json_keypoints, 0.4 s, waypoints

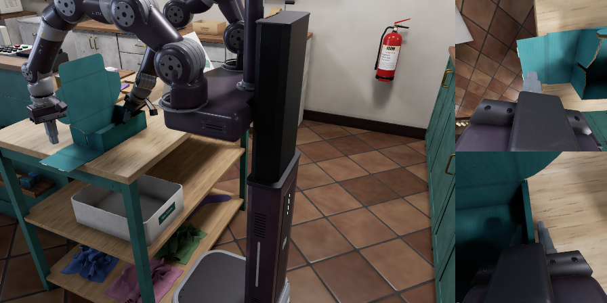R 511 -101 27, 56 -10 -82, -1 -99 11, 29. L 524 252 90, 1 2 -100, -33 -94 -2, 0. Base. Camera -412 927 602, 37 -79 -49, -91 -42 0
{"right": {"points": [444.4, -89.1, 126.3, 511.4, -76.5, 24.6, 511.1, -125.1, 30.1]}, "left": {"points": [523.5, 249.0, 209.8, 521.0, 242.4, 89.6, 527.5, 261.3, 90.1]}, "base": [0.0, 0.0, 0.000]}

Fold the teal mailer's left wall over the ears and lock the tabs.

{"right": {"points": [443.3, -87.9, 116.6, 512.6, -76.9, 16.2, 511.8, -125.4, 22.3]}, "left": {"points": [526.3, 288.3, 173.8, 525.8, 284.6, 53.5, 526.7, 304.7, 54.5]}, "base": [-0.1, 0.0, 0.000]}
